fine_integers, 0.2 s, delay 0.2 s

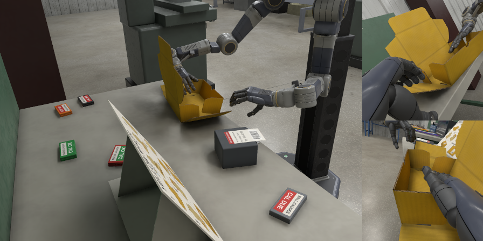R 530 -84 820, -37 39 -85, 25 92 31, 28, tips 55 104 74, 26 141 100, 5 154 102, -17 145 98, -40 122 87. L 436 250 872, 41 -49 -77, -64 45 -63, 63, tips 15 -8 124, 21 -86 125, 4 -86 125, -13 -86 121, -28 -89 109. Base. Camera 896 1225 1380, -20 -87 -46, -97 25 -6
53036,-8415,82040,-2548,-26592,-5101,2823,5543,10401,7434,2640,14097,10022,457,15351,10168,-1736,14485,9775,-3991,12166,8695,43643,25016,87221,-12208,25305,-9879,6251,1526,-812,12421,2066,-8554,12504,370,-8572,12524,-1255,-8618,12147,-2771,-8887,10920,0,0,0

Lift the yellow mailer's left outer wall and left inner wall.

52934,-8355,81776,-2474,-26494,-5092,2784,5494,10431,7438,2706,14316,9720,460,15259,10247,-1738,14496,9762,-4056,12384,8367,44160,19934,89513,-15389,24616,-10044,7444,1516,-95,12423,2068,-9214,12509,368,-9240,12526,-1257,-9272,12152,-2764,-9361,10730,12,-12,-1
